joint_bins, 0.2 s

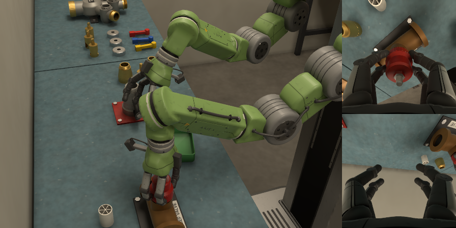R joints -19 -11 66 68 141 107 63, 607 -42 212, 56 10 -82, -18 98 0, 75, tips 18 -45 146, 18 45 146, -18 45 146, -18 -45 146. L joints 0 38 3 75 113 157 160, 612 198 128, -1 -1 -100, -68 -74 1, 39, tips 19 27 146, 18 -28 146, -18 -28 146, -18 27 146. Torso joints 733. Base. Camera 807 832 869, -26 -75 -61, -95 32 1

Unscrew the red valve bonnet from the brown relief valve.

128 128 128 128 128 128 128 152 128 128 128 128 128 128 128 128 128 128 128 128 128 128 128 128 128 128 128 50 128 133 131 127 122 132 127 122 133 127 134 133 128 128 128 128
